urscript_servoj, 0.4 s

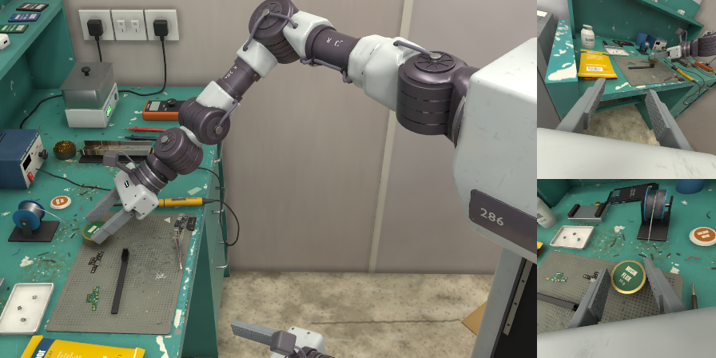R joints 84 100 -123 96 4 -14 -84, 451 -683 30, 77 -28 -57, -34 -94 1, 55. L joints 49 12 -81 99 -7 -17 -128, 475 -261 87, 28 -94 -20, -96 -29 0, 66. Torso joints 614. Camera 791 173 780, -55 -58 -60, -72 69 -1
servoj([1.4596, 1.7410, -2.1413, 1.6672, 0.0783, -0.2391, -1.4742]) # right
rq_move(120) # right
servoj([0.8616, 0.2144, -1.4131, 1.7303, -0.1198, -0.2901, -2.2368]) # left
rq_move(93) # left
set_torso([0.614])

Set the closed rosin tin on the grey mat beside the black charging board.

servoj([1.4523, 1.7300, -2.1553, 1.6596, 0.0977, -0.2410, -1.4693]) # right
rq_move(144) # right
